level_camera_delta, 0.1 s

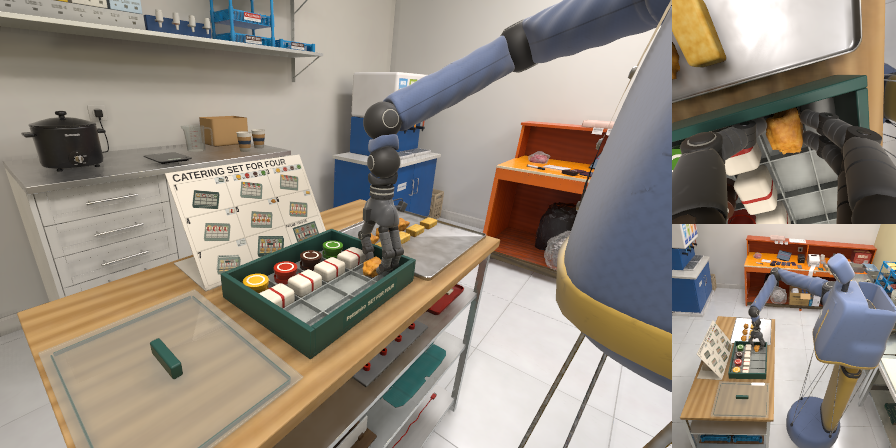R 123 426 808, 1 100 -2, 49 -2 -87, 45, tips 0 -35 176, 15 30 178, -15 35 177. Base. Camera 471, 1 37 93, 100 -3 0

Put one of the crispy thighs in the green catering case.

R499500500501500500501t500499500i500500500m500501500
